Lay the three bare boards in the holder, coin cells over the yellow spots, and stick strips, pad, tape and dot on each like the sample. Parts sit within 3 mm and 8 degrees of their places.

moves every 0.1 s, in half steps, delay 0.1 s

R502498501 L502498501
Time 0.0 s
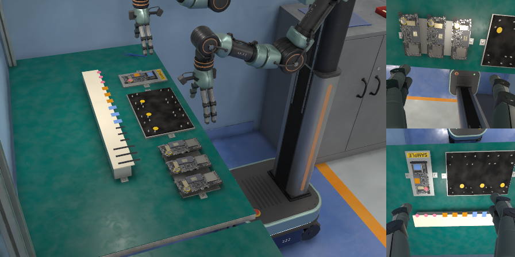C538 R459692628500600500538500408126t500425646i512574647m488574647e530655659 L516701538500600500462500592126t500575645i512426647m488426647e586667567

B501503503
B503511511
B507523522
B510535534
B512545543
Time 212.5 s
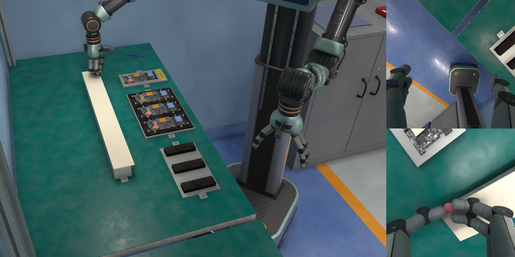C538 R408741653505600503484504401009t500483630i512510631m488508630e471640670 L572701483500600500413500549126t500575645i512426647m488426647e609667548

R520476482504516493500
R544476470502534501500
R571486453501552506500
R586496441501564506500
R587502437500568506500
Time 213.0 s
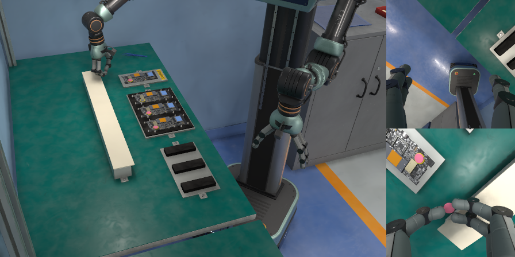C538 R418738645510599504457508410009t500483630i512510631m488508630e471637673 L572701483500600500413500549126t500575645i512426647m488426647e610667548

R588508432500570506500
R588510432501570506500
R588512432501570504500
R585512435501570506500
R585514437501570506500
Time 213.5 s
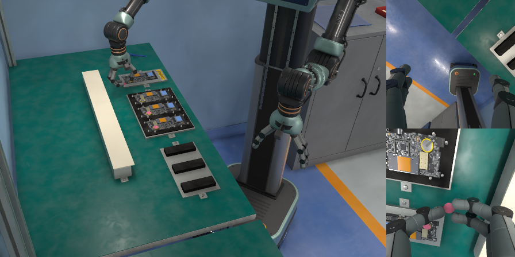C538 R440741628505600501413505450009t500483630i512510631m488508630e477638680 L572701483500600500413500549126t500575645i512426647m488426647e610667548

R581514438500568506500
R569514447500558506500
R554516460501544504500
R533520475500528502500
R518520489500516500500
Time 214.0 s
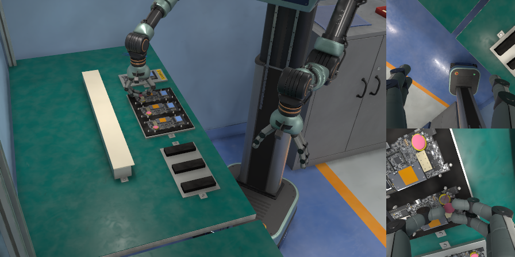C538 R457745614501600500400501498009t500483630i512510631m488508630e491652678 L572701483500600500413500549126t500575645i512426647m488426647e609667548

R506512499
hold
R502498501
hold
R502498501
R502502501500500502500
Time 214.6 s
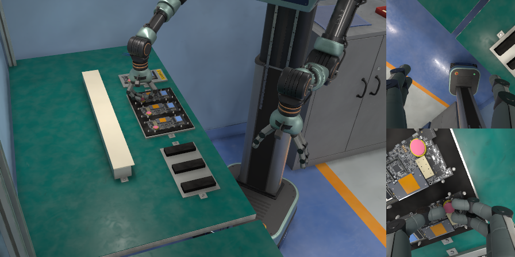C538 R458748614501600500400501502009t500483630i512510631m488508630e494655676 L572701483500600500413500549126t500575645i512426647m488426647e609667548

R502506501
R502506501
Ri500498499m500500501
Rt500501500i500499500m500500501
Rt500499500i500501500m500501500
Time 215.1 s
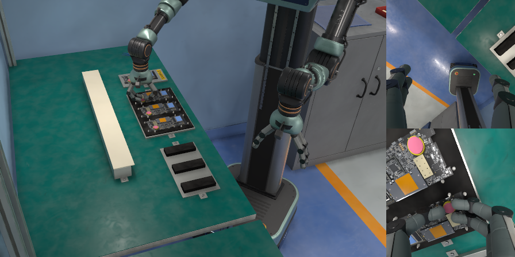C538 R458749614500600500400500503009t500483630i512510631m488508631e495656676 L572701483500600500413500549126t500575645i512426647m488426647e609667548

Rt500498500i500502500m500502499
Rt500496500i500504500m500504499
Rt500495500i500508500m500509500
Rt500498500
Rt500501500i500504500
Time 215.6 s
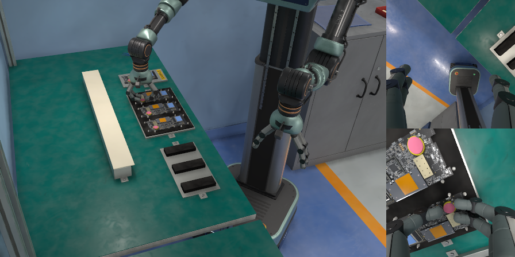C538 R458749614500600500400500502018t500479630i512515631m488513630e495656676 L572701483500600500413500549126t500575645i512426647m488426647e609667548

hold
Rt500502500
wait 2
R502496501
R502494501
R502492501
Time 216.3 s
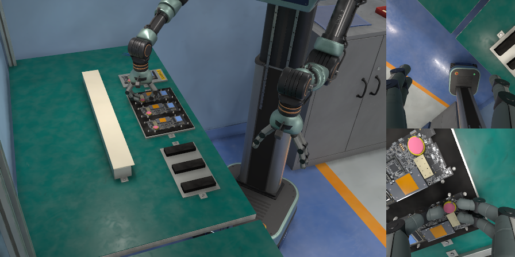C538 R458749614500600500400500503019t500481630i512517631m488517631e495656676 L572701483500600500413500549126t500575645i512426647m488426647e609667548

hold
hold
hold
R494496501501500504500
R487494499500500508500
R485494498501500510500
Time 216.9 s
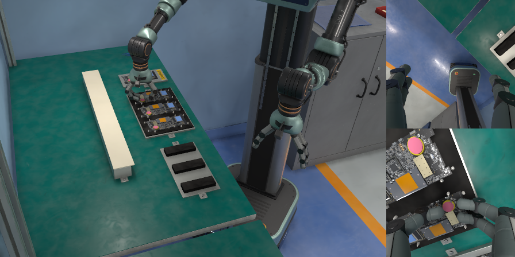C538 R458748614498600500400498502019t500481630i512517631m488517631e494655676 L572701483500600500413500549126t500575645i512426647m488426647e609667548

R487498499501500510500
R492500500
R496502501
R499504502
R502506501
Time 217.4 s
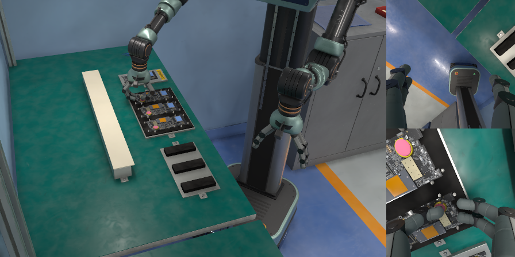C538 R455748613493600500400493502019t500481630i512517631m488517631e495656676 L572701483500600500413500549126t500575645i512426647m488426647e609667548

R502504501
hold
hold
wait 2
R500482502500500500500t500489503i500509500m500509500
R500458500t500479504i500517503m500517503
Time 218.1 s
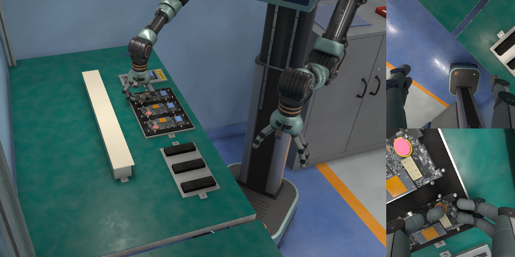C538 R455749613493600500400493502018t500482628i512517631m488517631e495656675 L572701483500600500413500549126t500575645i512426647m488426647e609667548

R502424493500500498500t500478509i500524514m500524514
R508396483499500494500t500475514i500522514m500522514
R514386467500500492500t500475512i500528511m500528511
R519390454500500494500t500475507i500523504m500524505
R521408451500500494500t500479503i500524502m500524502
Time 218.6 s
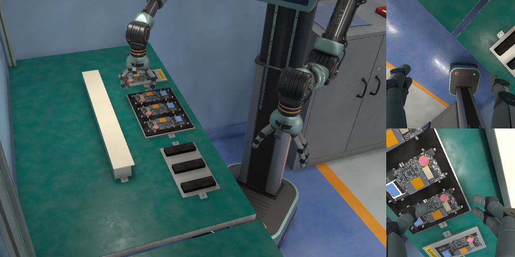C538 R456729610496600500400496502079t500450643i512547646m488546645e483643681 L572701483500600500413500549126t500575645i512426647m488426647e609667548

R520428456t500485501
R514452467t500492500i500512499m500511499
R510470481500500498500t500494499
R506484492t500497499m500503500
Ri500501500
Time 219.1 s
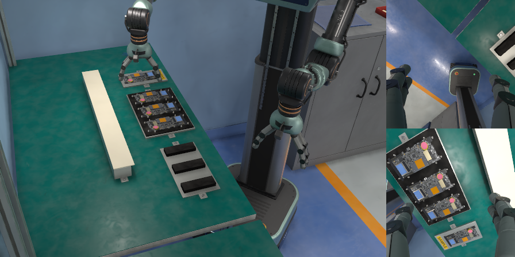C538 R460713600499600500400499502126t500427646i512573647m488573646e476640677 L572701483500600500413500549126t500575645i512426647m488426647e609667548

hold
R502498500
hold
hold
hold
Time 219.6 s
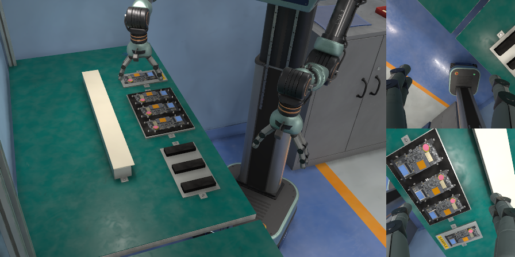C538 R460712599500600500400500502126t500425645i512574647m488574647e476641676 L572701483500600500413500549126t500575645i512426647m488426647e609667548

hold
hold
hold
hold
hold
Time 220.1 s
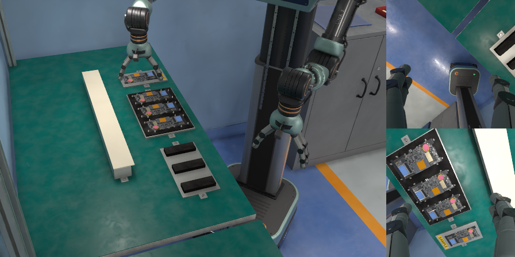C538 R460712599500600500400500502126t500425645i512574647m488574647e476641676 L572701483500600500413500549126t500575645i512426647m488426647e609667548

hold
hold
hold
hold
hold
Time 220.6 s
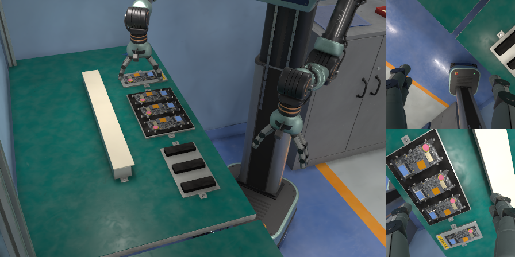C538 R460712599500600500400500502126t500425645i512574647m488574647e476641676 L572701483500600500413500549126t500575645i512426647m488426647e609667548

done
